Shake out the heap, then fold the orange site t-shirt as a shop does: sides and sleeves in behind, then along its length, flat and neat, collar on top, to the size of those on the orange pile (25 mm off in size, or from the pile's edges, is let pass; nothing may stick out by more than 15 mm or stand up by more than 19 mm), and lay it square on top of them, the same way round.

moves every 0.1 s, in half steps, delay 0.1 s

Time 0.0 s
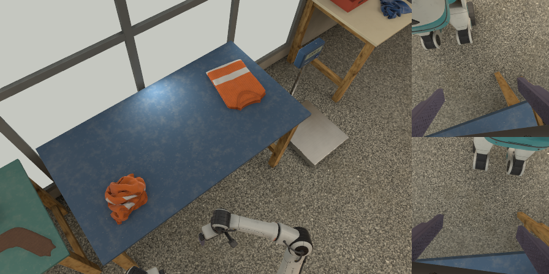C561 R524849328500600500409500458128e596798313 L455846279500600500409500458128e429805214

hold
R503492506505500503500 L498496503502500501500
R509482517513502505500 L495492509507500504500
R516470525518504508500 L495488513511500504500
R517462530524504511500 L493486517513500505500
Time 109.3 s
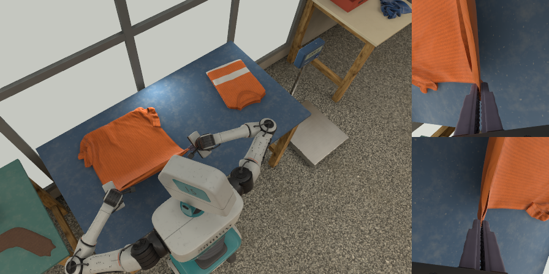C561 R493878446472590532440457567002e583827449 L400884385478590537549543424004e385849296

R516534475489502491500 L514530476488498493500
R517534473490504490500 L514530476488498493500
R517534473490504490500 L515532474489498491500
R517534473491502492500e500504500 L517532473489496491500
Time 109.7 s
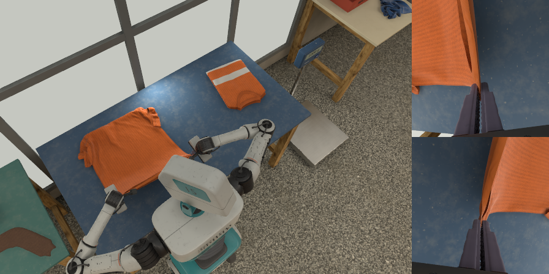C561 R497886440478594526439466572002e581829449 L404891379482594528552533421004e386850295

R518536471491502492500 L516532472490496494500
R520536472491502492500 L517532473490498494500
R520538472489502491500 L516532472491498492500
R520538472489504491500 L516534472489498491500
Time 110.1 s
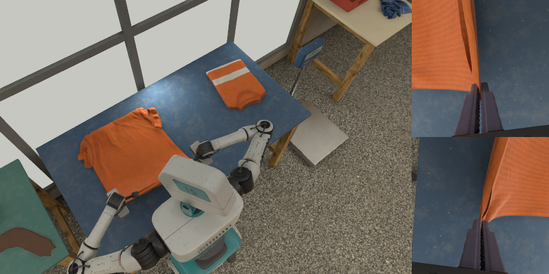C561 R501894434484597519438475575002e582831449 L407898373486597520555524420004e387852293

R518538471491504492500 L517534473489498491500
R518536471491502492500 L517532473491498492500
R520534472491502492500 L516528472491496492500
R519532474491502492500 L516526472491496492500
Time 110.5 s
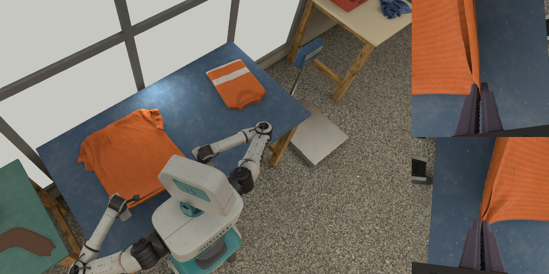C561 R505902428490599512439485578002e581835448 L411905367492599513558515420004e388853291

R519530474491502492500 L515524474490498494500
R519526474491502492500 L515522474490498494500
R518524476492502493500 L516520475492498493500
R515522477494502494500 L515518477494500494500
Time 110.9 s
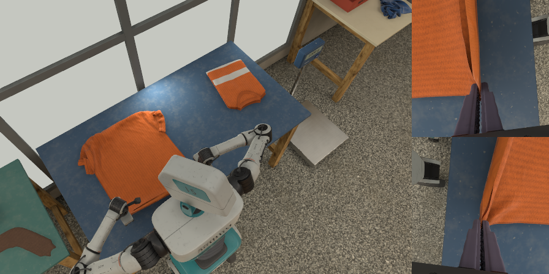C561 R509908422496600505440493579002e581837447 L414911361496600505560506420004e389854289

R514520478496500495500 L513514480495500497500
R515518481495500497500 L513514480495500497500
R515516481495500497500 L513512480496500495500
R513514480496500495500 L513512480496500495500
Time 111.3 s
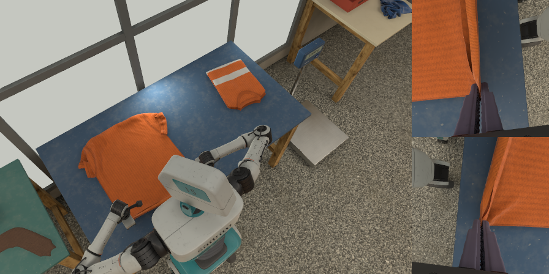C561 R512913418499600501440498580002e582839446 L417914357499600501560502420004e389854286

R513512482496500495500 L513510482495500497500
R513512485495500497500 L511508485495500497500
R512510486495500497500 L511506485495500497500
R510508487 L509506484495500497500
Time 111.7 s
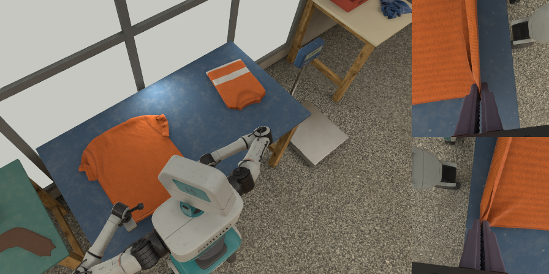C561 R515915414501600498440502580002e583840446 L420916353502600498560497420004e390854285

R510508487497500496500 L507506488
R509506489497500496500 L508504491497500496500
R506504494 L506502494
R501502498498500499500
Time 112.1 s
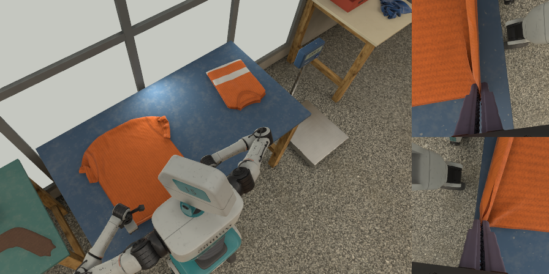C561 R517917411503600496440505580002e582841446 L422917351504600496560494420004e390854284

hold
hold
hold
hold
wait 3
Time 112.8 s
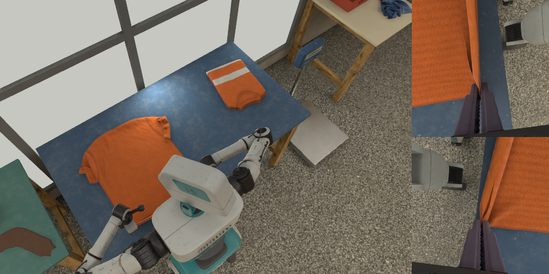C561 R517917411503600496440505580002e582841446 L422917351504600496560494420004e390854284

R502504501 L502504497
R502510501 L503510495
R500510500 L504512493
R498510499500500500522 L503510495500500500521
hold
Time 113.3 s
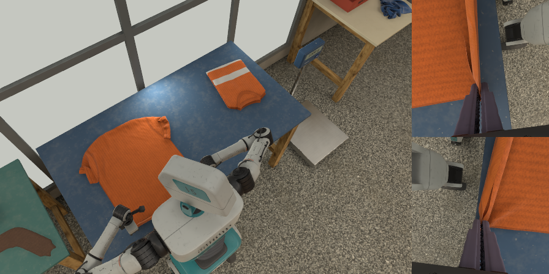C561 R517919412503600496440505580002e582842445 L422919350504600496560494420004e391854283

hold
L501500498
hold
hold
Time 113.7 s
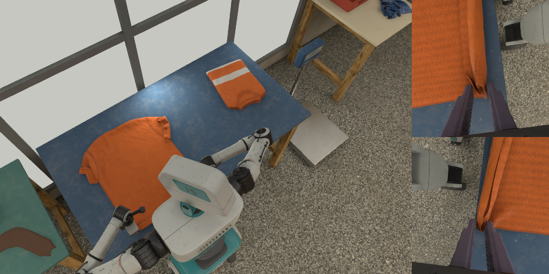C561 R517919411503600496440505580024e582842445 L422919349504600496560494420025e391854283

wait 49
R503500499 L503500495
R505500496497500498500 L508500491
R504500493495500497500 L510500487
R503498495495500497500 L511500485
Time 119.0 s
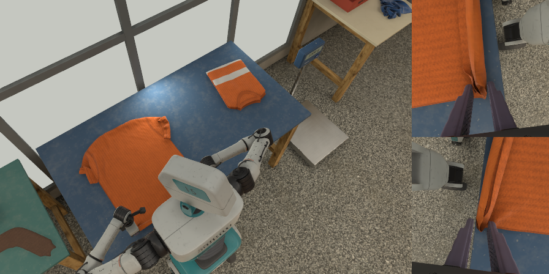C561 R518919411504600494440507580024e582842445 L424919348504600496560494420025e391854282

R503496495496500495500 L513498485
R503492499496500495500 L513492485
R499482502495500497500 L509482489
R498470503495500497500 L503472495
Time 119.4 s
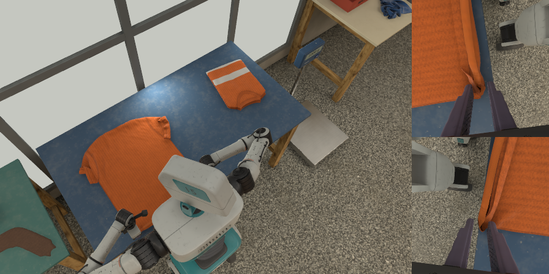C561 R518918410507599490440512579024e582841446 L426918344504600496560494420025e391852279

R496460507e492480509 L499462502
R491458511e491476511 L495458504
R493472508e494488506 L495472504
L499490502
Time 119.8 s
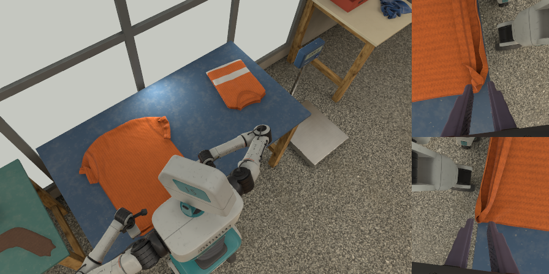C561 R517910412508599489440514579024e581837448 L426910345504600496560494420025e389850281

R501500498
hold
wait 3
R499500502
R494496510502504501500 L493496508502496501500
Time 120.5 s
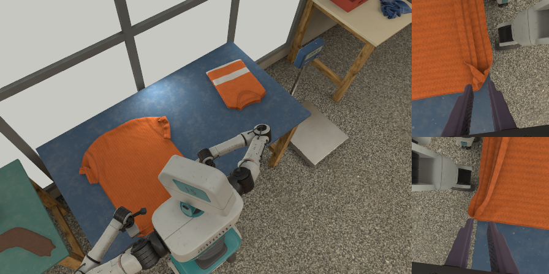C561 R517909412508599489440514579024e581837448 L426909345504600496560494420025e389850281

R489490519503508502503 L485490515503492502503
R488486525505512503500 L479486518503488504500
R486486529505514503505 L478486520503488504504
R485484531505514503500 L477484524505486503500
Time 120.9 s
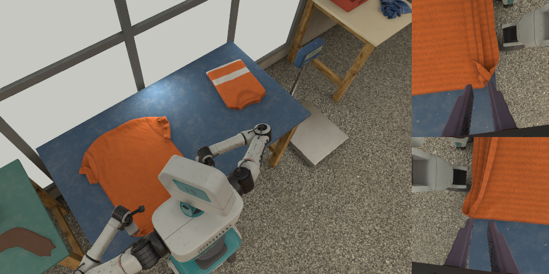C561 R514907416506599491446511583030e581836448 L422907348502600498565497424029e388850283

R482482531505514503500 L475482525505486503500
R481482533505514503500 L472482526505484503500
R479482537507516504503 L471480527505484503504e499504511
R479480537507518504500 L470480529505482503500
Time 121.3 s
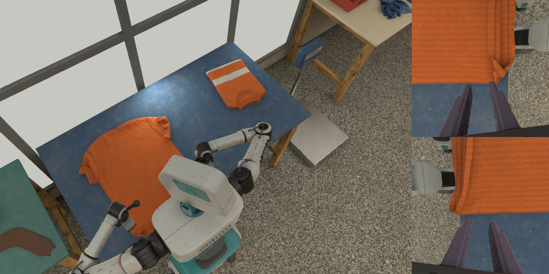C561 R511903423503600494455506589033e581834449 L417903354500600502574501432033e388850285

R478478538507518504503 L469478531504482505500
R475478541506518506500 L468478533506482506500
R474478543506520506500 L467476534507480504504e490490517
R474476543507520504500 L466476536507480504500e487480520
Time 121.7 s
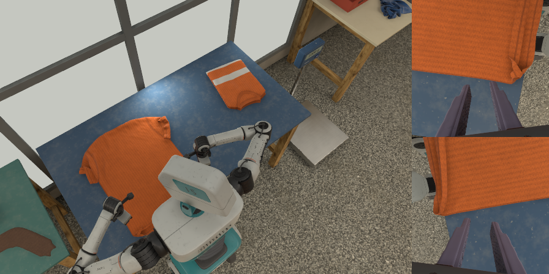C561 R506898432499600499468501595035e579832449 L410898361497600506582506444037e386849289

R474476543509520505504 L465476538507480504500e486478522
R473476544509522505500 L464474539507480504500e489486524
R472474546508522507500 L464474539507478504504e490488526
R469474547508522511500 L466474540511476504500e492488518
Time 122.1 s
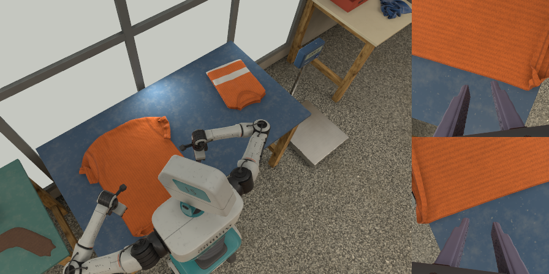C561 R500893442496600505484494599039e576831451 L402893369493599510590510458041e384846294

R467472546507524516500 L467472543517476503500
R467472546508526518500 L467470546521476500500
R465472547507526520503 L466472548521476500500
R463472546505524519500 L466472548521476500500
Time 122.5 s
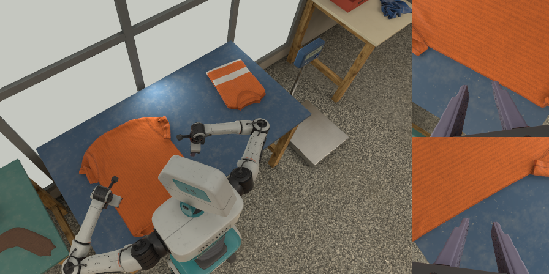C561 R493887452486598512504488599039e577830451 L395887379490597520596515477041e383845296

R463472546505524519504 L465472547521476500503
R463472546507524520500 L465472547521474500500
R461472545507524520500e496494503 L466472548521474500500
R461472545507524520500e491492504 L466472548519476499500
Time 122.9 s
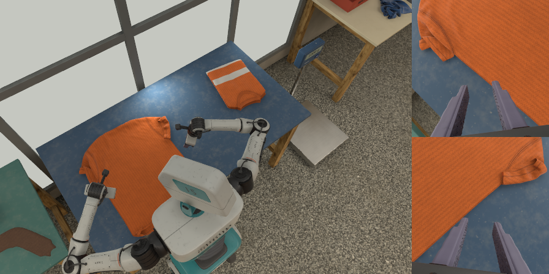C561 R484881462474595520524486596043e575829452 L387881389485593532599517498041e383845299

R462472543507526520500 L466472545519476499500
R463472541505524519500 L467472546521476500500
R461470540506522517503 L467472546520478502500
R461472540506522517500 L468472544518478501500
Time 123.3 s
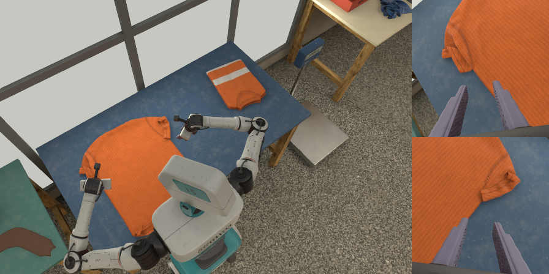C561 R476874472466589530544487589043e572829453 L380874399479588542597515518044e383846304

R464474539506522517504 L469472542518478501503
R465474538506522517500 L472474542518478501500
R466474536506522517500 L473476540516480500504
R467476534505520516500 L473476540516482500500
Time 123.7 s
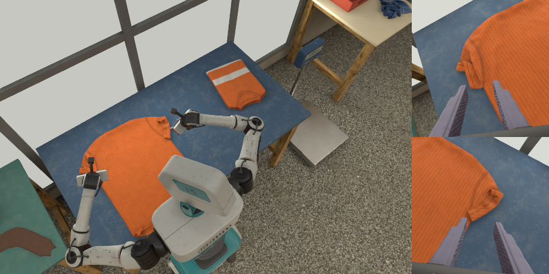C561 R468868480461583540560490580047e567830454 L373868409471582549593511536048e383847310

R468478533506518515500 L474476538516482500500
R469478531506518515500 L476478535513482501500
R471478527506518515500 L479480534513482501500
R474480527505516512500 L481482530513484501500
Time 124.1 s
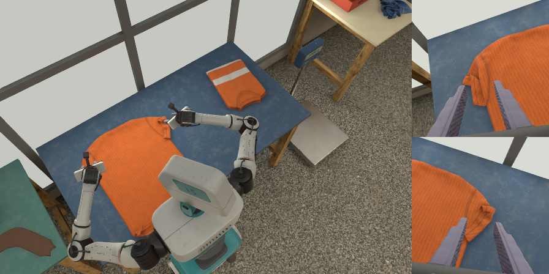C561 R461863487458577549571495570047e561831455 L368863417464577553587506549048e384847316

R476484526503514511503 L482482529512486500500
R478484522503512511500 L484484525512488500500
R483486518504512509500 L487486523509490500500
R488492509 L490492513506494501500
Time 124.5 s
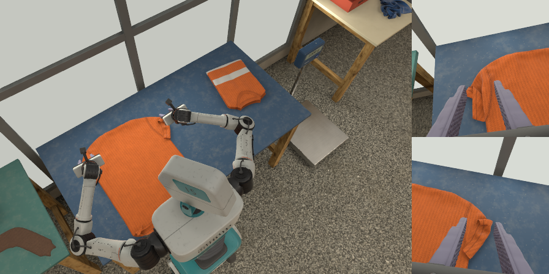C561 R456860493457572555579499562047e556832455 L364860423459572556581501559048e385847321

L497496505502498501500
R500500500
hold
hold
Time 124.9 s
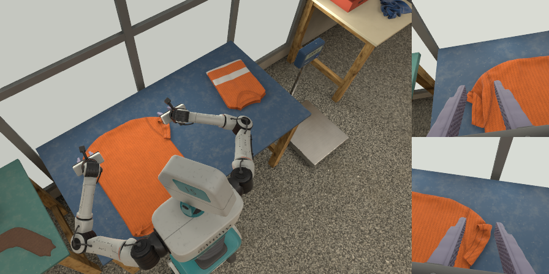C561 R455859494458571556580500560050e556832456 L363859424458571556580500560048e385847321

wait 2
L500502500
R500508500e502502501 L500508500e503512499
R500520500e502516501 L500520500e502524501
R500534500e500534500 L500534500e500536500
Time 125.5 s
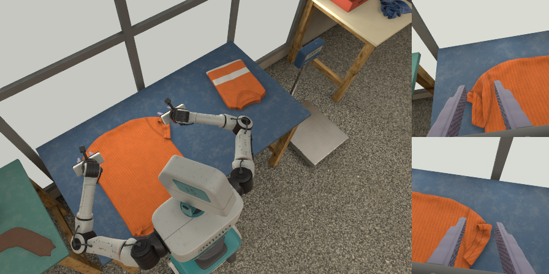C561 R455860493458571556580500560050e556833456 L363860424458571556580500560048e386850321

R500544500e500544500 L500544500e501542498
R500550500e501544498 L500550500e500544496
R500548500e501544498 L500548500e500544496
R500544500e500542500 L500544500e501542498
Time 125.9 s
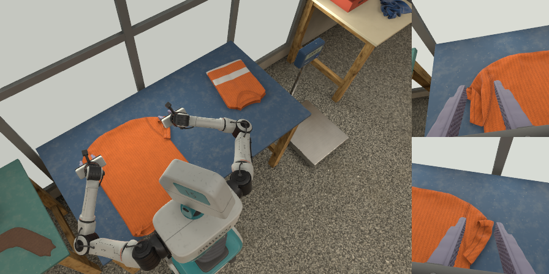C561 R455871493458571556580500560050e556843455 L363871424458571556580500560048e386859321

R499540502e500538500 L500540500e500540500
R500538500e500538500 L500538500e500540500
R500538500e500540500 L500538500e500540500
R500536500e500540500 L500538500e500538500
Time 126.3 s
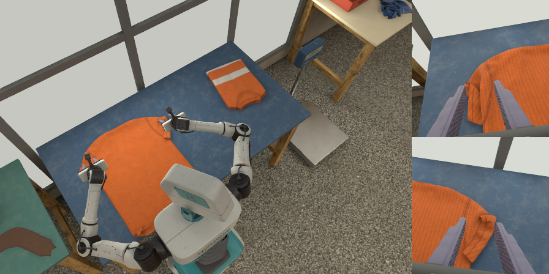C561 R455879493458571556580500560050e556852455 L363880424458571556580500560048e386868321

R500538500e500538500 L500538500e500538500
R500538500e500538500 L500538500e500538500
R500538500e500538500 L500538500e500538500
R500532500e499534502 L500532500e499536502
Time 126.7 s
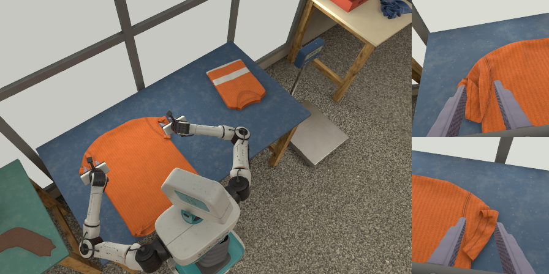C561 R455888493458571556580500560050e556860455 L363888424458571556580500560048e386877321

R500520500e499528502 L500520500e498528503
hold
L500498500
hold
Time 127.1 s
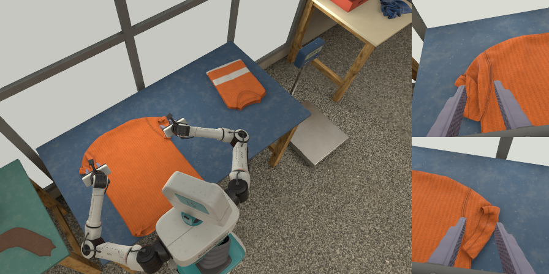C561 R455891494458571556580500560050e556864456 L363892424458571556580500560048e386880321

hold
hold
R504498481497502498500 L497502498
R505494462491504495500 L493500496
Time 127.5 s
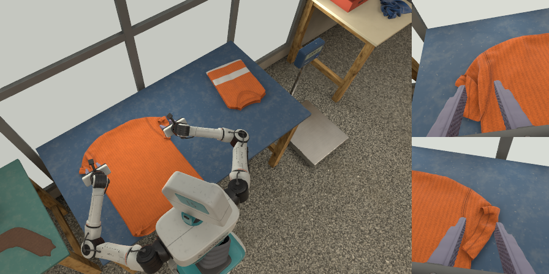C561 R455891493458571556580500560050e556864456 L363892424458571556580500560048e386880321

R505492450488504493500 L490500494
R505494446488504493500 L489502496
R506496444487504490500 L489502496498500499500
R503494437485504489500 L488502493499500497497
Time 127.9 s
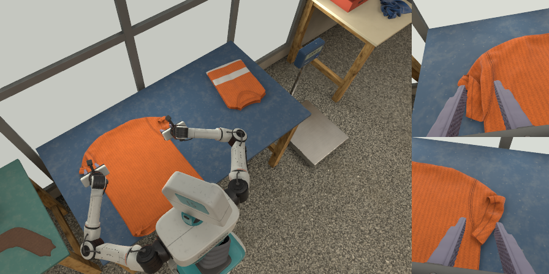C561 R456890482463578551582501557050e551862456 L361892423458571556580500560048e385880320

R504494431483506490500 L488502493
R503494429483506490500 L487504495498500499500
R501496425484506488500e462468502 L484504496
R500498422482506487500e467452502 L484504496
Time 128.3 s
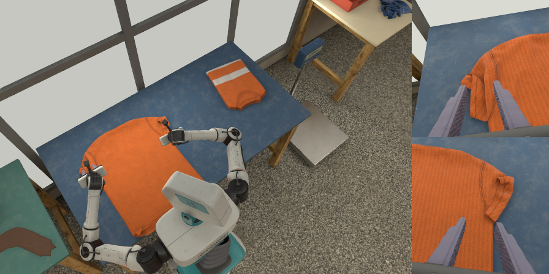C561 R457888467471586542584502554050e543858456 L358892422459572555580500560045e385879319

R498496421479506488500e466450499 L485504494
R498498418479506488500e463452497 L487506495498500499497
R496500417480508487500e458450493 L487508495e498502503
R492500415480508487500e456448489 L486506497
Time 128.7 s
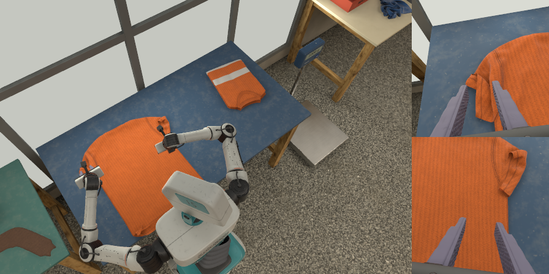C561 R457888449481593531587501550050e534847456 L355894421459573554580500560042e385879318

R491500414477506487500e459450486 L486504497498500499500
R489500414477506487500e457454483 L489506496
R486500414477508487500e459452479 L489508499
R485500416477508487500e457466478 L488508498499500497497
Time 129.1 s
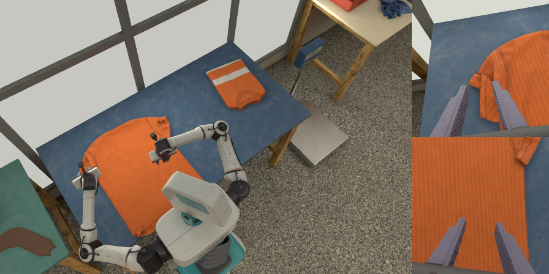C561 R454888430492598516590500545050e524835452 L352895420459574554580500560042e384879317

R482502417477510492500 L488508498
R478504417478514494500 L489508499500500500500
R475506417477516496500 L491510500
R473510418477516496500 L489512499
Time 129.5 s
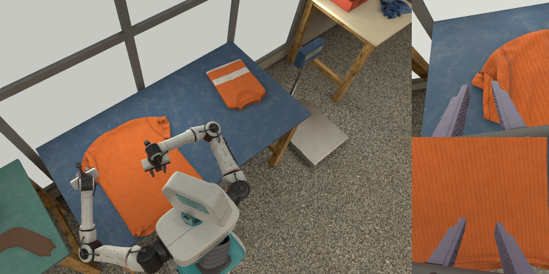C561 R450888412499600500593501536050e514835447 L350897420460574554580500560039e384879317

R471512422479516497500 L490514501
R468512422480514495500 L490514501500500500497
R467514424480514495500 L492514502
R464516425479514497500 L492514502
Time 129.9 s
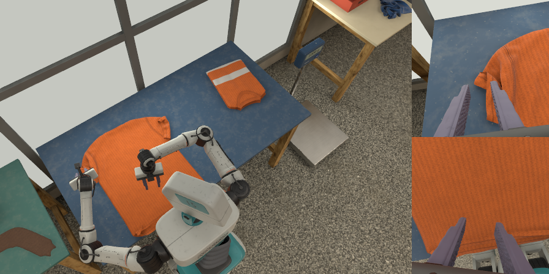C561 R443891394502599484597502524050e505839442 L347899420460574554580500560036e385880316

R465518428479514497500 L491514504
R463518431481514496500 L491514504
R464518434483514497500 L494514503
R465518437483512497500 L494514503
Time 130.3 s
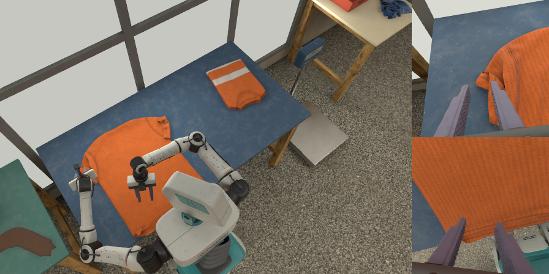C561 R435895378502595469599502513050e497844436 L345903421460574554580500560036e385881316

R465520444483512497500 L494514503
R466520446485512498500 L494514503
R466516451487510499500 L495512504
R468516455487508499500 L497512505500500500497
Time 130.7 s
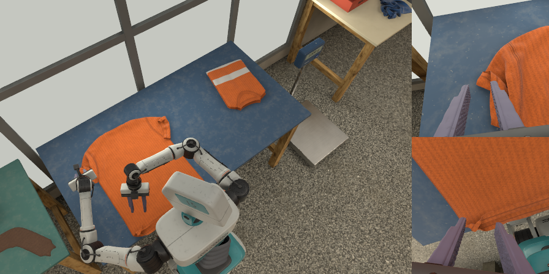C561 R428899366501591458600501504050e491850430 L344906422460574554580500560036e385882317

R471516461488508498500 L497512505
R475514467489508499500 L496510503
R484506480
hold
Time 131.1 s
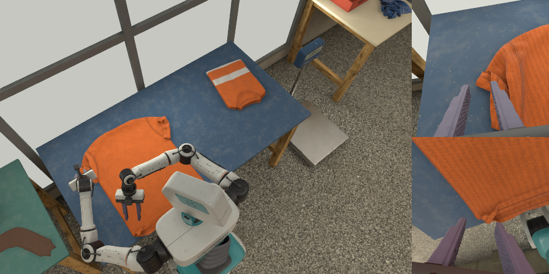C561 R422902358500587450600500498050e488853426 L343908423460574554580500560033e386882317

R500500500 L500500500
hold
hold
hold
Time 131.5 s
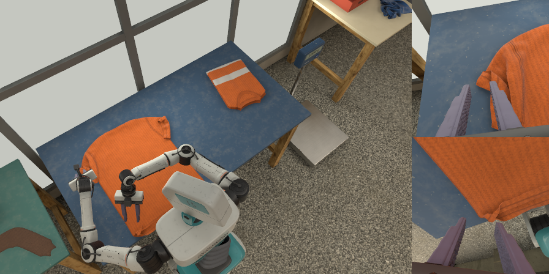C561 R421902358499587450600500498050e488853426 L343908423460574554580500560033e386882317

R513504510504496500495 L498502503
R528510520508490502488 L493506508
R537514528511484501500 L492510509
R541516532512482502480 L491512511
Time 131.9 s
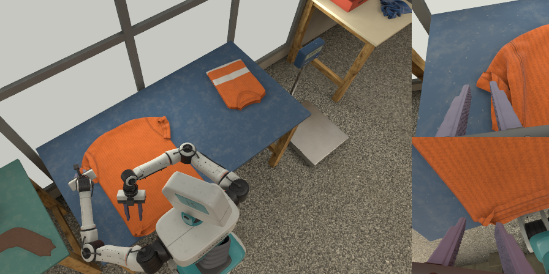C561 R426904361501589455600501505043e490853429 L342909424460574554580500560033e386883318

R547518535516480504500 L489512512
R549520539517480503491 L489512512
R551520540517478503500 L488512514
R553520541517478503492 L488514514
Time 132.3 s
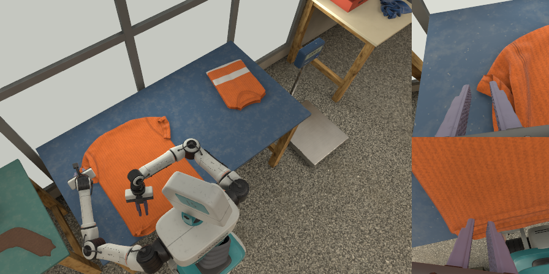C561 R437908369505594466598502521021e495851435 L340912427460574553580500560033e387883321

R552520543517478503500 L489514515
R551520540517478503495 L489512515
R547518538516480504500 L489512512
R543516533514482503493 L490512510
